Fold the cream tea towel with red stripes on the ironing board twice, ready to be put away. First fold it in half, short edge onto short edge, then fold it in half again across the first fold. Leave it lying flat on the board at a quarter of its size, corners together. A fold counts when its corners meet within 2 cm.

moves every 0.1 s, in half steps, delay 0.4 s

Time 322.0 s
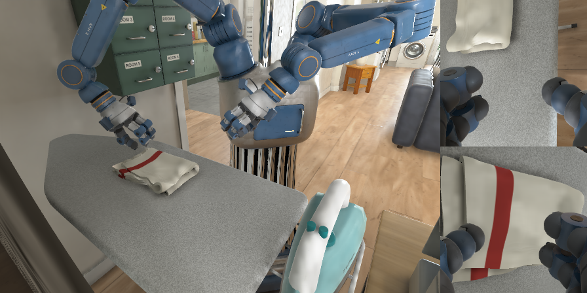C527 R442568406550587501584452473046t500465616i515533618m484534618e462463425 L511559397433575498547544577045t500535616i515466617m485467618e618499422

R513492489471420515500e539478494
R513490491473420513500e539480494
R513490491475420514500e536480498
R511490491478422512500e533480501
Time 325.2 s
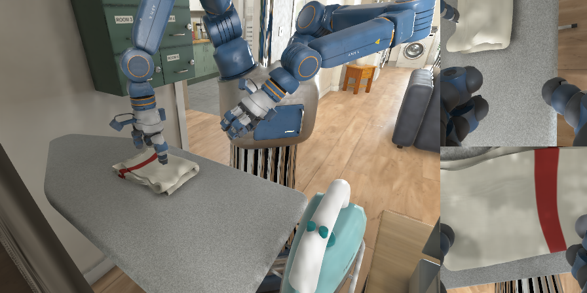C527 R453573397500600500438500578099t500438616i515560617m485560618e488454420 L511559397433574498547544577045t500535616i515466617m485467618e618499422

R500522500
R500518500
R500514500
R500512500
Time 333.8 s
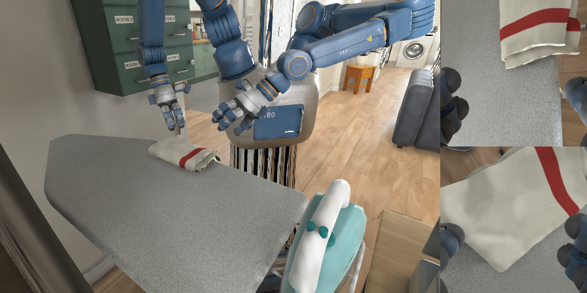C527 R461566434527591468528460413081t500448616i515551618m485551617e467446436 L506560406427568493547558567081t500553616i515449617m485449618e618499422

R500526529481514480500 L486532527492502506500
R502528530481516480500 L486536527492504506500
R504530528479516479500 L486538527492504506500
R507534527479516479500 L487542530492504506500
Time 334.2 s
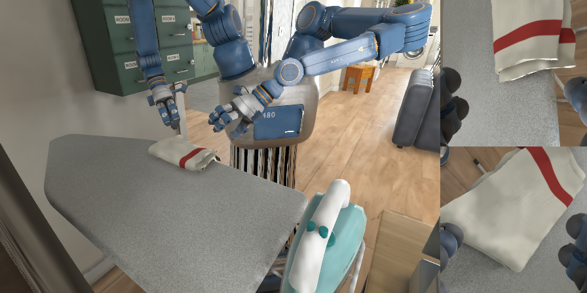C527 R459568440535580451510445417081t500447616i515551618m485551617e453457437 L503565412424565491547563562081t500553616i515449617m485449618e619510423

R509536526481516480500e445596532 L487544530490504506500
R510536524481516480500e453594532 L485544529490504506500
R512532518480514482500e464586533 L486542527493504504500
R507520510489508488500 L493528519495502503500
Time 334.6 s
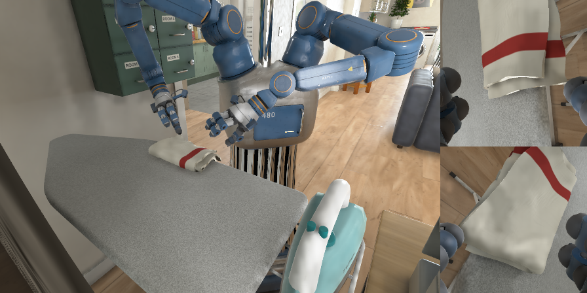C527 R460575446540565435491433427082t500447616i515551618m485551617e438476442 L500573418421561489545569556081t500553616i515449617m485449618e618525426

L498510506
R502500501500500500500
hold
R498502499
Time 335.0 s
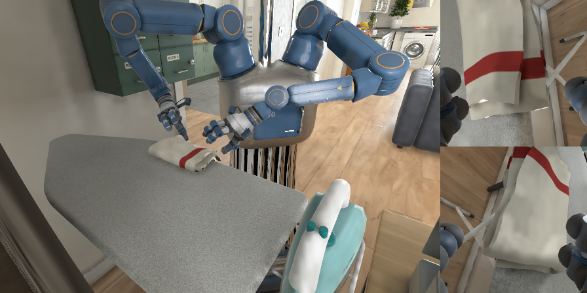C527 R462582451541549423474426438082t500447616i515551618m485551617e430494448 L497583424419557487544574550081t500553616i515449617m485449618e617537431

R494508492
R488514482
R482512474
R479506471
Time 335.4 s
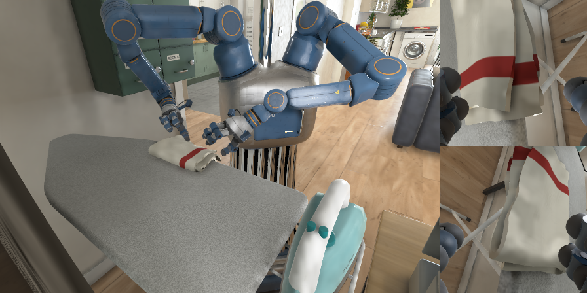C527 R462582451541549423473426439082t500447616i515551618m485551617e430494448 L497583424419557487544575550081t500553616i515449617m485449618e617537431

R482494476
R488484484
R494476492
R497472497
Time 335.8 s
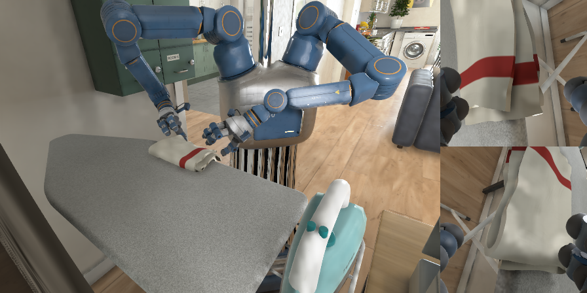C527 R459585447541549423473426439082t500447616i515551618m485551617e431494446 L497583424419557487544574550081t500553616i515449617m485449618e617537431

R497470497
R497474495
R499484498
hold
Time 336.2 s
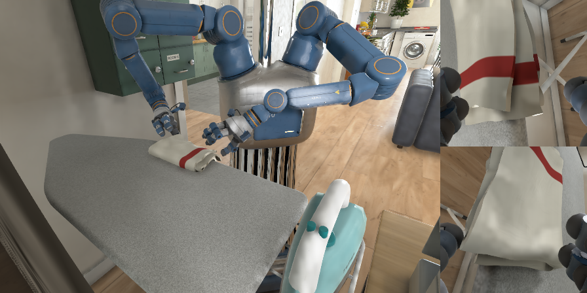C527 R457581444541549423473426439082t500447616i515551618m485551617e432488445 L497583424419557487544574550081t500553616i515449617m485449618e617537431

hold
hold
hold
Rt500503500i500496500m500495500
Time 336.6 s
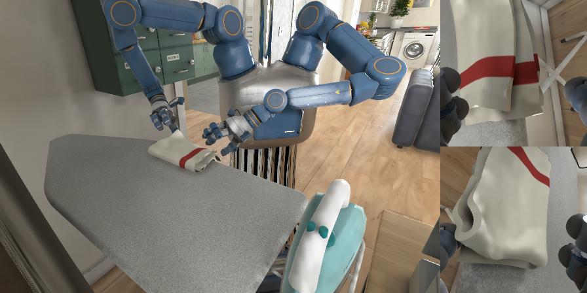C527 R456577443541549423473426439082t500447616i515551618m485551617e433484445 L497583424419557487544574550081t500553616i515449617m485449618e617537431

R502500501
Rt500504500i500496500m500495500
Rt500504500i500496500m500495500
Rt500504500i500496500m500495500
Rt500504500i500495500m500495500
Rt500504500i500495500m500495500
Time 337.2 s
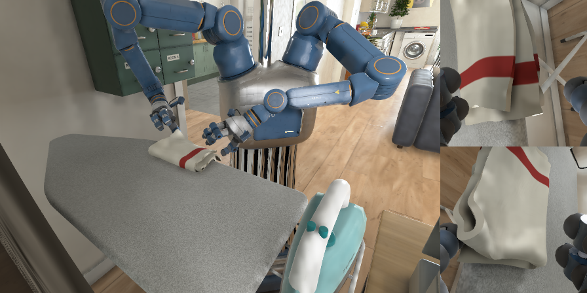C527 R456577443541549423473426439076t500450616i515548618m485547617e433484445 L497583424419557487544574550081t500553616i515449617m485449618e617537431

Rt500504500i500495500m500495500
Rt500504500i500495500m500495500
Rt500505500i500495500m500495500
Rt500505500i500495500m500495500
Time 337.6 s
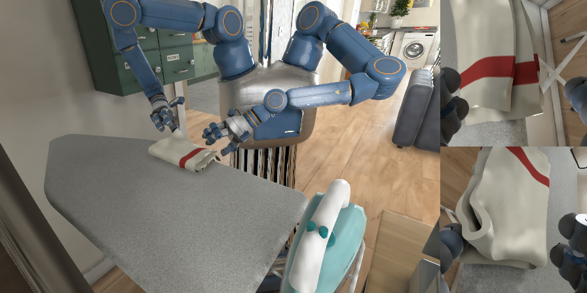C527 R457577443541549423473426439066t500454616i515544618m485542617e433484445 L497583424419557487544574550081t500553616i515449617m485449618e617537431

Rt500505500i500494500m500495500
Rt500506500i500494500m500495500
Rt500506500i500494500m500495500
Rt500506500i500494500m500495500
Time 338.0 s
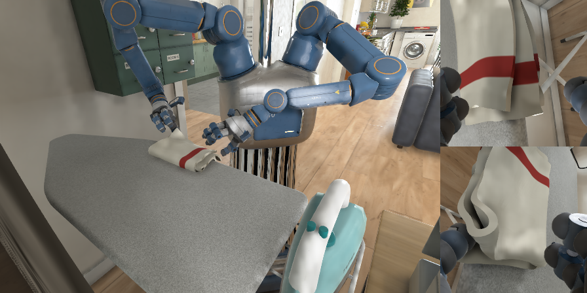C527 R456577443541549423473426439056t500459616i515539618m485537617e433484445 L497583424419557487544574550081t500553616i515449617m485449618e617537431

Rt500506500i500494500m500495500
Rt500506500i500494500m500495500
Rt500507500i500494500m500495500
Rt500507500i500494500m500495500
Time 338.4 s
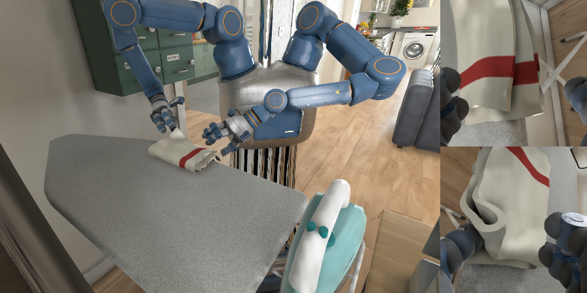C527 R456577443541549423473426439044t500465616i515532618m485532617e433484445 L497583424419557487544574550081t500553616i515449617m485449618e617537431

Rt500507500i500494500m500495500
Rt500507499i500493499m500494499
Rt500507499i500493499m500494499
Rt500506500i500494500m500495500
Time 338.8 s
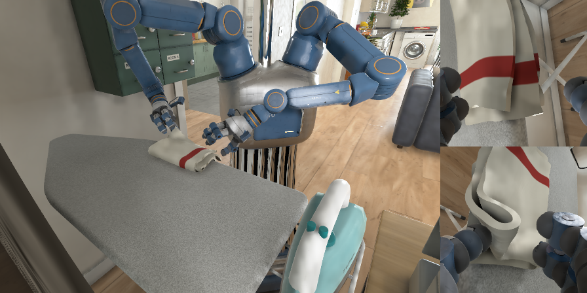C527 R456577443541549423473426439031t500472617i515526618m485527618e433484445 L497583424419557487544574550081t500553616i515449617m485449618e617537431

Rt500505500i500495500m500496500
Rt500505500i500494500m500496500
Rt500506500i500493502m500495500
Rt500506500i500493502m500495500
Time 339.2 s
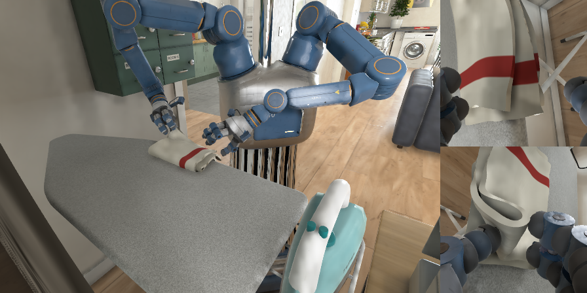C527 R456577443541549423473426439017t500480616i515519618m485521617e433484445 L497583424419557487544574550081t500553616i515449617m485449618e617537431

Rt500506500i500492500m500495500
Rt500506500i500492499m500493503
Rt500506499m500493502
Rt500507499i500495498m500492500
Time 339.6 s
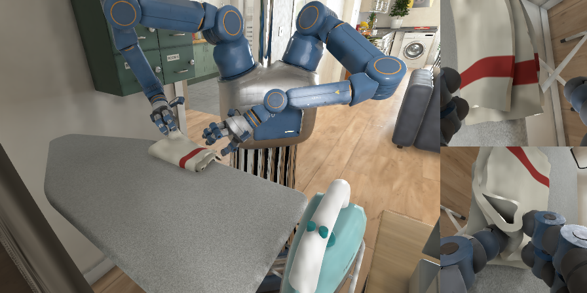C527 R456577443541549423473426439007t500486616i515514620m485516618e433484445 L497583424419557487544574550081t500553616i515449617m485449618e617537431

hold
Rt500502499i499500500m500494498
hold
Rt500501498i499499500
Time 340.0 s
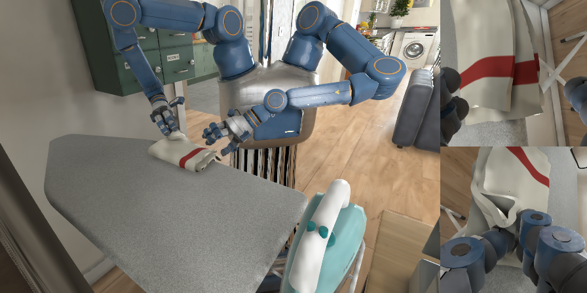C527 R456577443541549423473426439000t500490617i516510620m485511621e433484445 L497583424419557487544574550081t500553616i515449617m485449618e617537431

hold
hold
Rt500505498i499497499m500502501
Rt500510494i499492496m500497498
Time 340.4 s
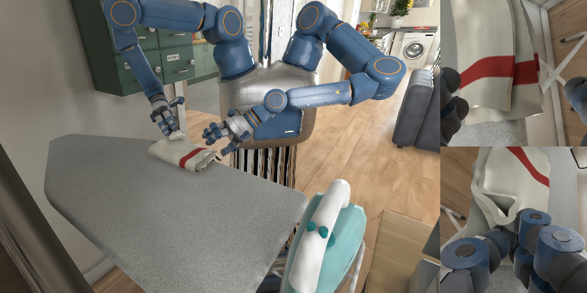C527 R456577443541549423473426439000t500491617i516510620m485506619e433484445 L497583424419557487544574550081t500553616i515449617m485449618e617537431

Rt500514490i499488493m500492495
Rt500514489i499486492m500490494
hold
Rt500512492i497487493m501493496
hold
R501498502t500510493
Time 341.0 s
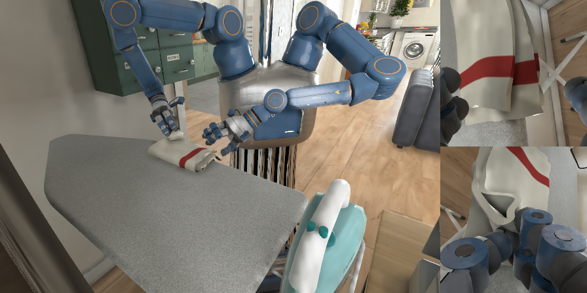C527 R456577443541549423473426439000t500495615i518509620m484504618e433484445 L497583424419557487544574550081t500553616i515449617m485449618e617537431

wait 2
Rm502493496
hold
R501500502
R503502503t500512492i496486492m502491495
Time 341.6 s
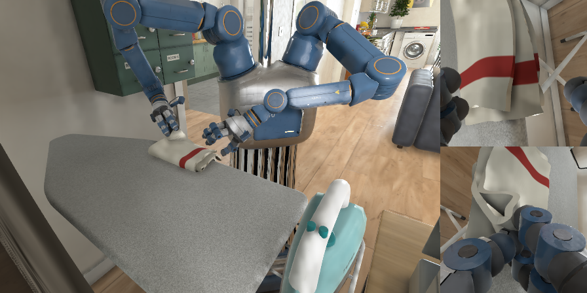C527 R457577443541549423473426439000t500497614i519509620m483504618e433484445 L497583424419557487544574550081t500553616i515449617m485449618e617537431

hold
R501502502
R501502502
R501502502
R501502502
R501502504
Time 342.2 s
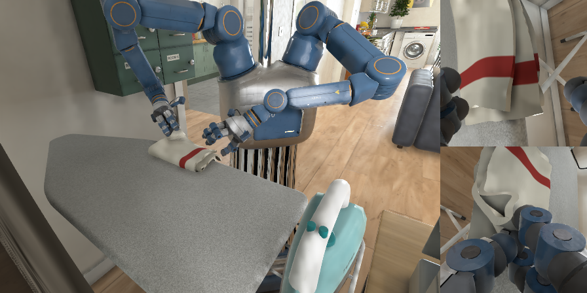C527 R457577444541549423473426439000t500498614i519509620m482502616e433484446 L497583424419557487544574550081t500553616i515449617m485449618e617537431

R501502504
R501502502
R503502503
R503502505
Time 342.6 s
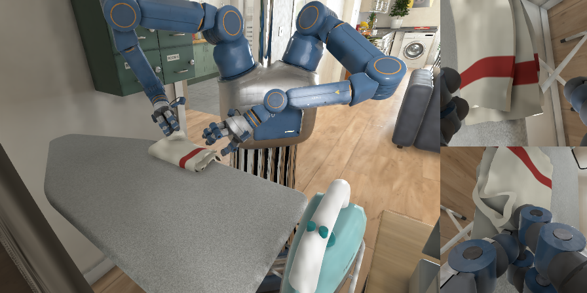C527 R457578444541549423473426439000t500499614i520509620m482501616e433485446 L497583424419557487544574550081t500553616i515449617m485449618e617537431

hold
R501502504
hold
R501500502
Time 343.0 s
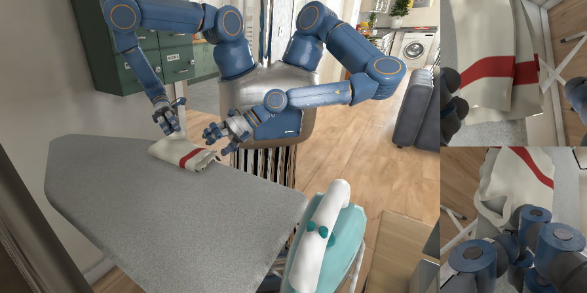C527 R458578445541549423473426439000t500499613i520508620m482500616e432486446 L497583424419557487544574550081t500553616i515449617m485449618e617537431

hold
R500496500
R498494499
R499488498
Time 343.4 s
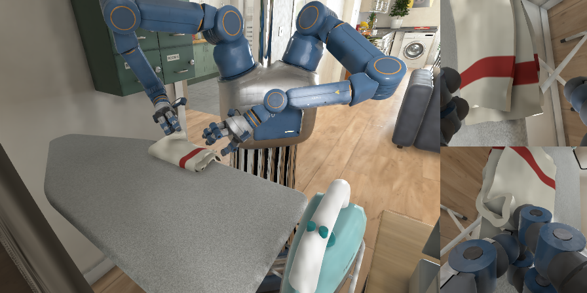C527 R458578446541549423473426439000t500499613i520508620m482500616e432487446 L497583424419557487544574550081t500553616i515449617m485449618e617537431

R499480496
R497474495
R494472492
R494478492
hold
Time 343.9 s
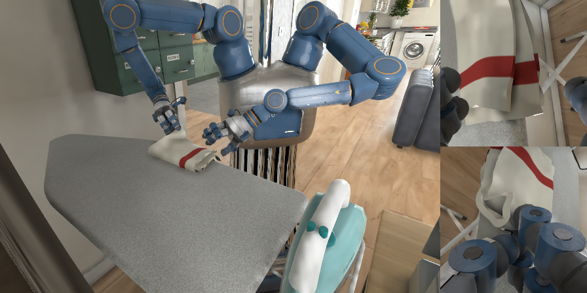C527 R458577445541549423473426439000t500499613i520508620m482500616e433484446 L497583424419557487544574550081t500553616i515449617m485449618e617537431

hold
hold
R500496500 L490498507
R498492499 L479496515
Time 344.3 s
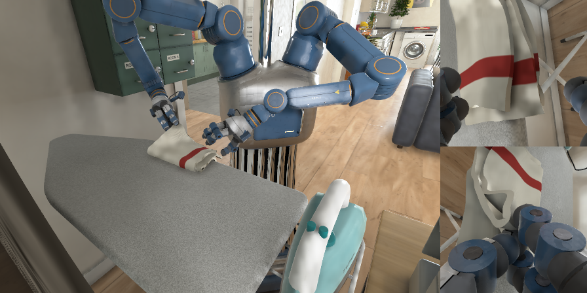C527 R457572444541549423473426439000t500499613i520508620m482500616e434478446 L497583424419557487544574550081t500553616i515449617m485449618e617537431

R497490497 L469494520
R497488497e505490495 L460494524
R497486495e509488492 L460496524
R498486493 L463496521
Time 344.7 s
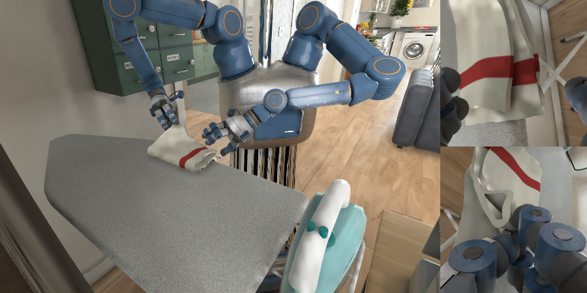C527 R457571443541549423473426439000t500499613i520508620m482500616e434478446 L496583425419557487544574550081t500553616i515449617m485449618e615538431

R497488495 L471494513
R497490497 L479494509
L489498503
hold
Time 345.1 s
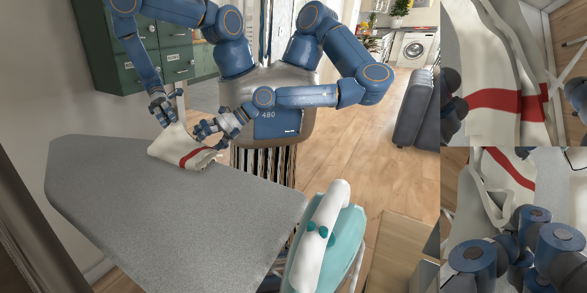C527 R456569442541549423473426439000t500499613i520508620m482500616e436475445 L488582430419557487544574550081t500553616i515449617m485449618e607543431

hold
hold
R500498500 L493498496e493486490
L485496487e482474482
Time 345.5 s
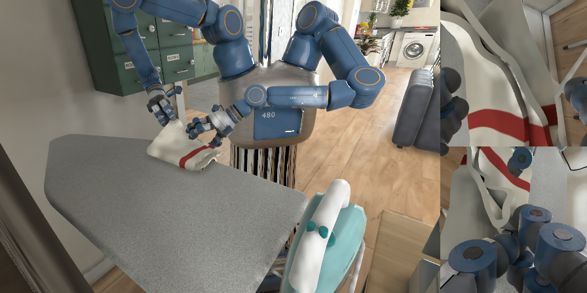C527 R456567442541549423473426439000t500499613i520508620m482500616e436473445 L484581431419557487544574550081t500553616i515449617m485449618e604543431

L481496478e477468479
L480494476e478470481
L482490476
L488484478
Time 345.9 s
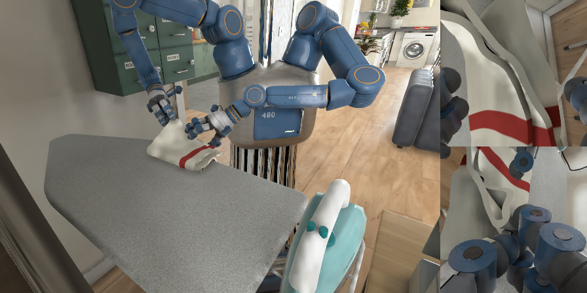C527 R456567442541549423473426439000t500499613i520508620m482500616e436473445 L482581430419557487544574550081t500553616i515449617m485449618e603541429

L497480480
L505474483
L516476480
L525482478
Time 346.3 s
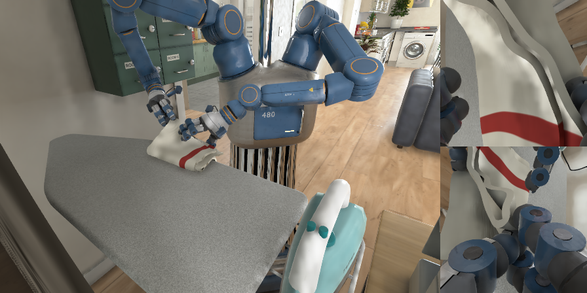C527 R456567442541549423473426439000t500499613i520508620m482500616e436473445 L479579424419557487544574550081t500553616i515449617m485449618e599535426

L528488475
L527492477
L516496486
L505498497
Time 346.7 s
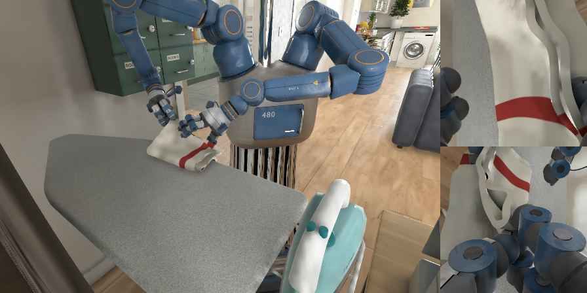C527 R456567442541549423473426439000t500499613i520508620m482500616e436473445 L482574420419557487544574550081t500553616i515449617m485449618e602529424

hold
hold
L502502501t500498500i500503500m500502500
L504504501t500495500i500505500m500504500
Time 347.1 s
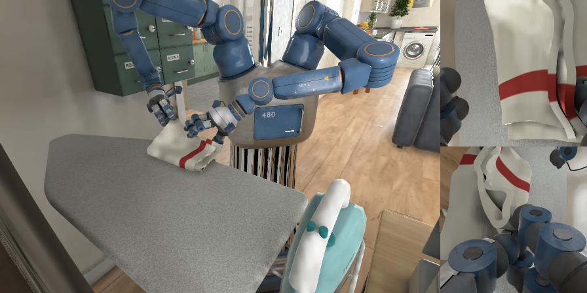C527 R456567442541549423473426439000t500499613i520508620m482500616e436473445 L485573417419557487544574550081t500553616i515449617m485449618e605526423

L503504503
L503502503t500495500i500505500m500504500
L503502503t500495500i500505500m500505500
L503504503t500495500i500505500m500505500
L501504502t500495500i500505500m500505500
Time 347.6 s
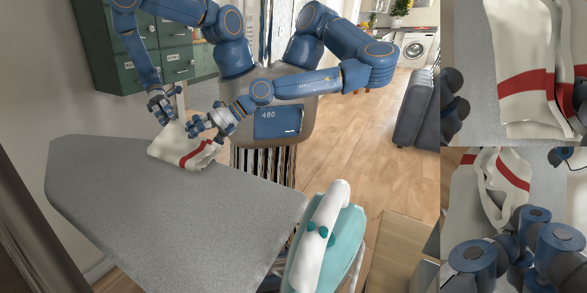C527 R456567442541549423473426439000t500499613i520508620m482500616e436473445 L486574417419557487544574550075t500550616i515452617m485451618e606526423

L501504502t500495500i500505500m500505500
L501504502t500495500i500505500m500505500
L503502503t500495500i500505500m500505500
L503502503t500495500i500505500m500505500
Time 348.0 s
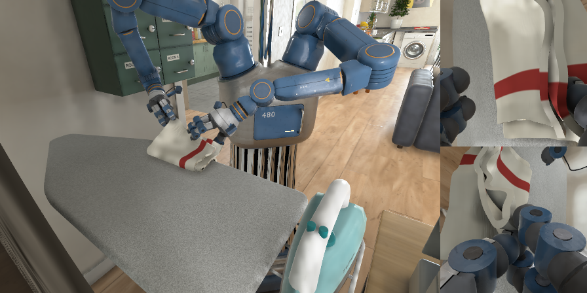C527 R456567442541549423473426439000t500499613i520508620m482500616e436473445 L486574417419557487544574550065t500544616i515457617m485456618e606527424

L501504502t500495500i500505500m500505500
L501504502t500495500i500505500m500506500
L503502503t500494500i500505500m500506500
L503502503t500494500i500505500m500506500
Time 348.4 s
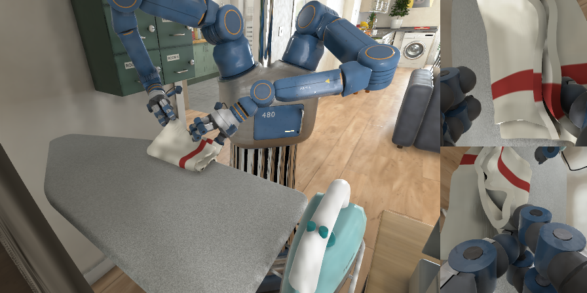C527 R456567442541549423473426439000t500499613i520508620m482500616e436473445 L487575418419557487544574550055t500539616i515462617m485461618e607528424

L503504503t500494500i500505500m500506500
L503504503t500494500i500505500m500506500
L503502503t500494500i500505500m500506500
L503502503t500494500i500505500m500506500
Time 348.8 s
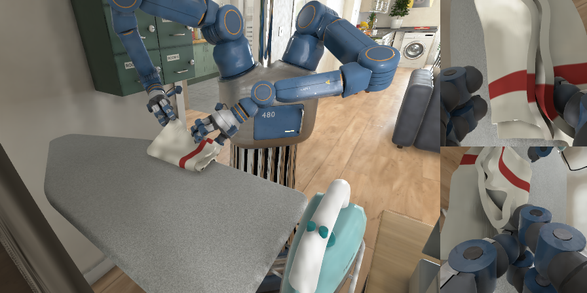C527 R456567442541549423473426439000t500499613i520508620m482500616e436473445 L487576418419557487544574550043t500533616i515468617m485467618e607529424

L503502505t500494500i500505500m500506500
L503502505t500494500i500505500m500506500
L503502503t500494500i500506500m500506500
L503502503t500494500i500506500m500506500
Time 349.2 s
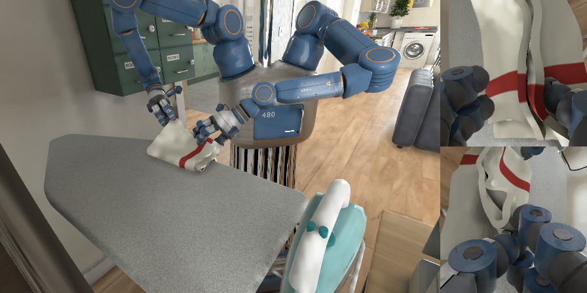C527 R456567442541549423473426439000t500499613i520508620m482500616e436473445 L488577419419557487544574550030t500526616i515473618m485473618e608530425

Lt500494499i500506499m500507499
L503502503t500494499i500506499m500507499
Lt500494500i500506500m500507501
L501500502t500495500m500507503
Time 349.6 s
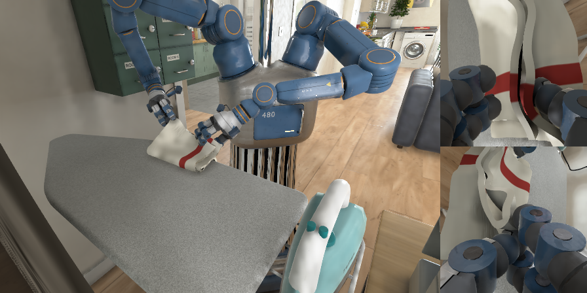C527 R456567442541549423473426439000t500499613i520508620m482500616e436473445 L489577420419557487544574550018t500520616i515478618m485480618e608531425

L499496502t500495500i500506501m500508501
L500492500t500494500i500507503m500508499
L499488498t500494500i500507501m500508497
L497482497t500493499i500507499
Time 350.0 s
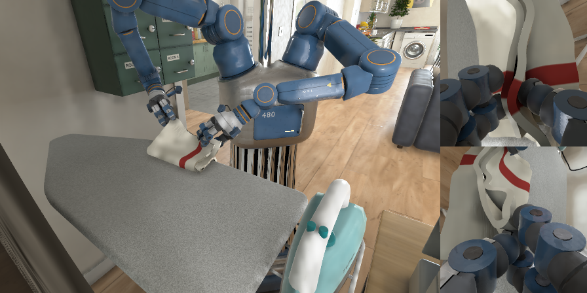C527 R456567442541549423473426439000t500499613i520508620m482500616e436473445 L489578420419557487544574550006t500514616i515484618m485486620e609531426

L495476495t500498499i500508497m500502499
L493470490t500499498i500503498
L493470490t500491495i500506497m500507497
L496480493t500485491i500510495m500511495
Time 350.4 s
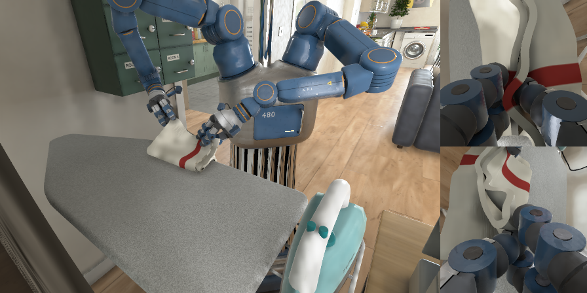C527 R456567442541549423473426439000t500499613i520508620m482500616e436473445 L489575420419557487544574550000t500510618i515489621m485489621e609529425

Lt500481488i500513493m500514493
Li499513493
hold
L498500499
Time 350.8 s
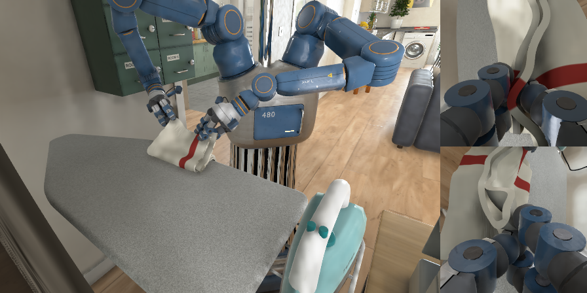C527 R456567442541549423473426439000t500499613i520508620m482500616e436473445 L488570418419557487544574550000t500510618i516491620m484490620e608524423

R495496495502500499500 L495496495502498499500t500483488
R489488487507500496500 L491488489505496497500
R482478474515500492500 L483478479510492494500e475462485
R476472466522500488500 L477470471512488493500e466452482
R474472466523500486500 L476470468512488493500
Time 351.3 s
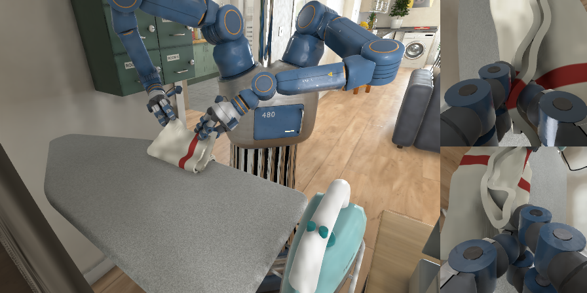C527 R455567441541549423473426438000t500499613i520508620m482500616e437473445 L487569417419557487544574551000t500509617i517492619m484490620e607524423

R476478468520500487500 L479478473512488495500
R479484471518500488500 L480482474512490495500
R479486471517500490500i495486492 L480484476512490495500
R478488469517500490500 L480488474511490497500
